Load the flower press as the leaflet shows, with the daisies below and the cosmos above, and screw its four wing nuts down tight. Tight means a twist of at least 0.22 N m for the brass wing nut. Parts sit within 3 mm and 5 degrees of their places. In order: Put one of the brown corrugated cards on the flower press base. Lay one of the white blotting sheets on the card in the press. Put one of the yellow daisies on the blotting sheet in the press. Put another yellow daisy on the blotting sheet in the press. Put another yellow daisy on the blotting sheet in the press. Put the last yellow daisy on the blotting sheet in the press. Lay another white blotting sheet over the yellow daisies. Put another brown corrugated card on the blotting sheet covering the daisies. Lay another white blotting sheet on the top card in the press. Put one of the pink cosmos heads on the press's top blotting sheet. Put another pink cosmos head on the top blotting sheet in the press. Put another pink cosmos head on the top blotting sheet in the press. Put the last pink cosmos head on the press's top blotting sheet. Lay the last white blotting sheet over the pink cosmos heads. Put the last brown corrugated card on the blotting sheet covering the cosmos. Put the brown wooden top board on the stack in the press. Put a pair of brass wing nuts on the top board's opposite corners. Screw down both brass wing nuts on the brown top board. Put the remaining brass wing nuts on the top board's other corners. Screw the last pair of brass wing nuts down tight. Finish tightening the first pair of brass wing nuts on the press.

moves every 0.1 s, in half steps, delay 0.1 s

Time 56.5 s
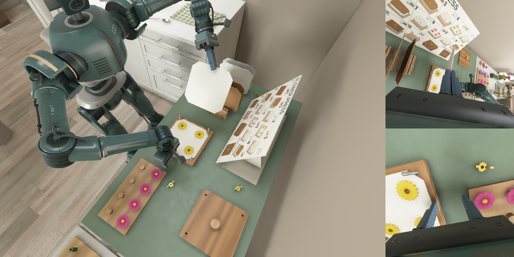C558 R469708333500600499449499414058e404625310 L515639397525567430458442430001e492613509

L457590459475500515500e508550498
L460594463475500515500e507552494
L460594463476502512500
L457592459480502511500
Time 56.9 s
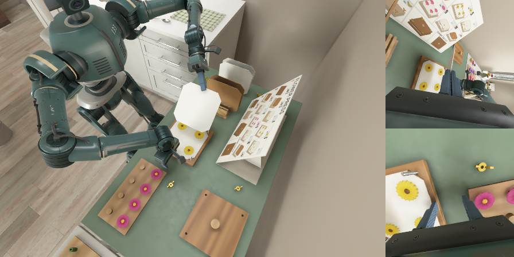C558 R469708333500600499449499414058e404625310 L506659389518555418466425443001e494624509

L457586453484500510500
L460580448489500507500
L469564452494500501500
L478546462
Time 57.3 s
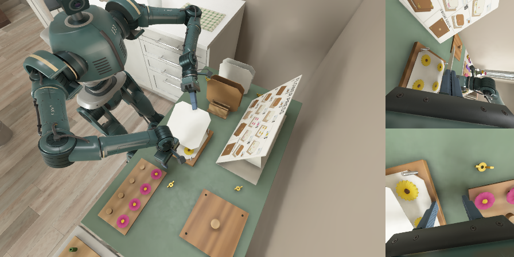C558 R469708333500600499449499414058e404625310 L497677378514547413471418451001e495642502

L486522479
hold
L500500500
hold
L500502498
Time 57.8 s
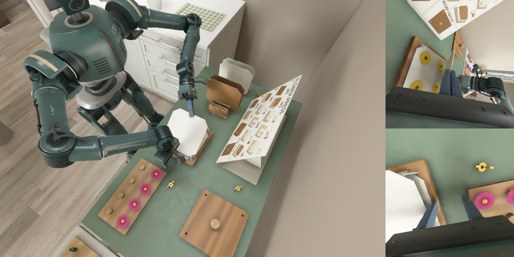C558 R469708333500600499449499414058e404625310 L494681374515546413470418451001e495649496

L496512491
L492520485500502500517
L495514489
hold
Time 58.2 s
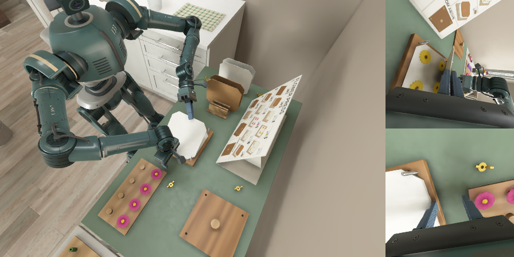C558 R469708333500600499449499414058e404625310 L493684372514546413470418452009e495651494

hold
L500504502502500500500
L504518509507500496500
L510534516513500493500e502488501
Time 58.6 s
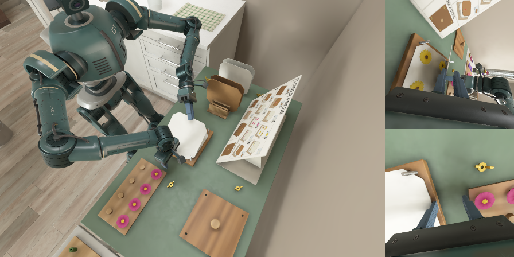C558 R469708333500600499449499414058e404625310 L493685372514547413469419451018e495651494

L511544520516500492500
L511548520518500489500
R502502500 L511550518518500489500
R502500501 L508548515518500491500
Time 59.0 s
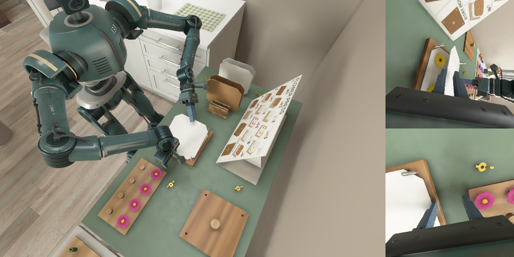C558 R469708333500600499449499414058e404625310 L496694377518556419463428441018e495650494

R500500502 L507540513516500492500
L508532515513500493500
R500500500 L514518523507500496500
R500500502 L517504527e502484522
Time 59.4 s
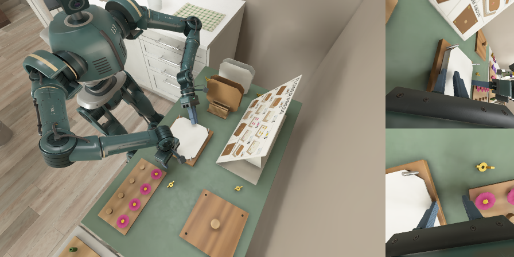C558 R469708334500600499449499414058e404625310 L498702380521563426459437434018e495651493

L511496518
hold
hold
L500500500
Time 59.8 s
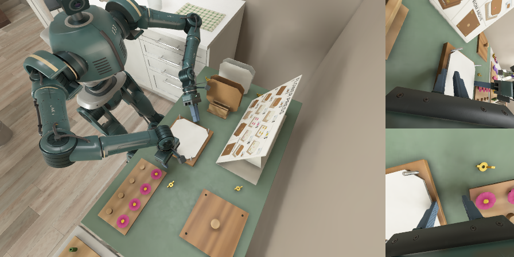C558 R469708334500600499449499414058e404625310 L500702383521564426459437434018e495648496

L500496502501500498500
L503474512507500496500
L503448522513500493503
L506426532520500489500
L509414537523500486500e508418508
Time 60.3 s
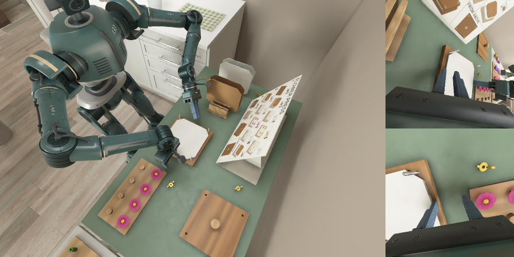C558 R469708334500600499449499414058e404625310 L500696385523566429457441431021e496644497

L512406540525500485500
L515408542527500485500
L525416543529500484500
L540424545530498482500
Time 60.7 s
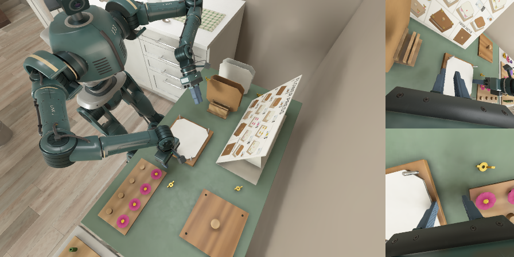C558 R469708334500600499449499414058e404626310 L503677394532575442452460422021e497627499

L555438546530498482500
L565454543530500482500e494458500
L575474545530500482500e494466501
L578488546527500485500
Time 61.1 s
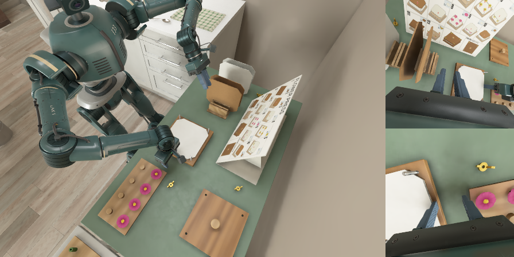C558 R469708334500600499449499414058e404625310 L514663404543581460449485416021e496616500

L566506541518500489500
L545516532509498494500
L523514517
L507504504500500500500
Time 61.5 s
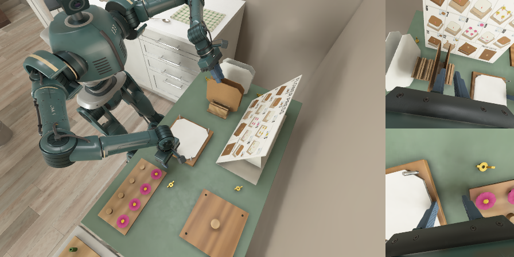C558 R469708334500600499449499414058e404625310 L528664412549582471448501414021e495615502

hold
L500500500
L502504500
L509516496502500500500
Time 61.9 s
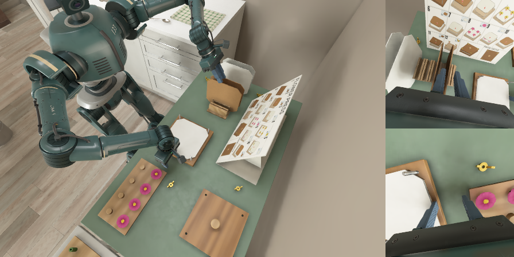C558 R469708334500600499449499414058e404625310 L529664413549582471448501415021e495615503

L516530490504500499500
L520534489
L518528491501498498500
L509516496
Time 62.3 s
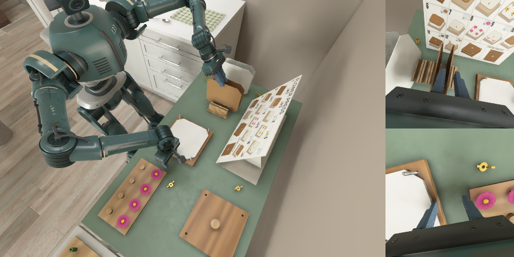C558 R469708334500600499449499414058e404625310 L532669411550582473448503415021e496617500

hold
L500500500
L500502500500500500479
hold
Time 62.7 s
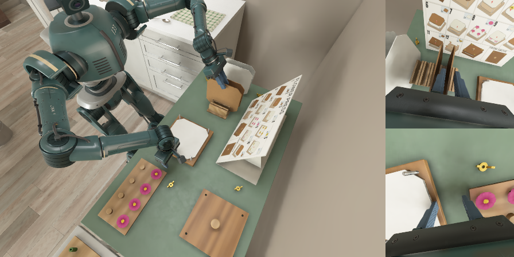C558 R469708334500600499449499414058e404625310 L533672411551582474449504414021e496618499

hold
hold
L498494500
L498470500
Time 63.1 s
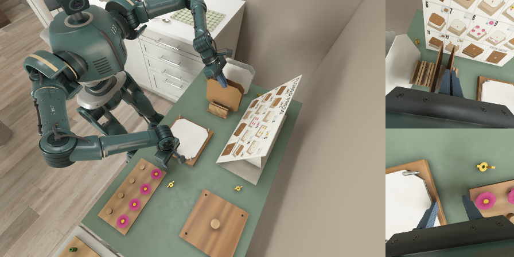C558 R469708334500600499449499414058e404625310 L533672411551582474449504414002e496618499

L500440498e494468501
L500416498498500500500
L497410495497500503500
L484430486487500507500
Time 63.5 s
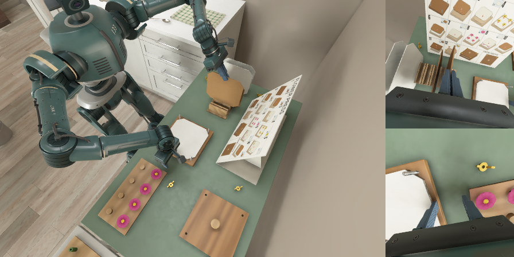C558 R469708334500600499449499414058e404625310 L533658410550582473449503414002e495613499

L471462474477500514500
L463498468471500516500
L461520467470500518500
L459530467468500519500e500526516
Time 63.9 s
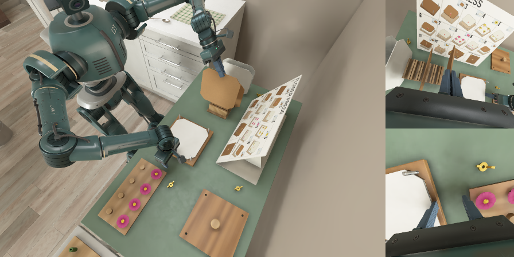C558 R469708334500600499449499414058e404625310 L526652405542581459450484415002e495612501

L461530467468500519500
L459530467470502518500
L460528465470502518500
L461528467469500516500
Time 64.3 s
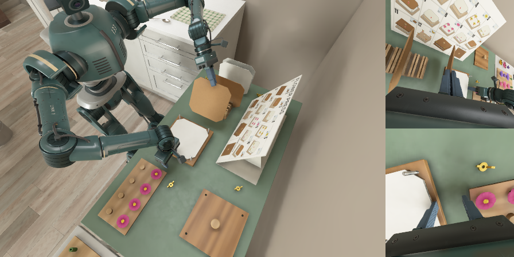C558 R469708334500600499449499414058e404625310 L517659398531574441454457422002e495618504

L461528467469500516500
L459528467468500519500
L459528467468500519500
L458530465470500518500
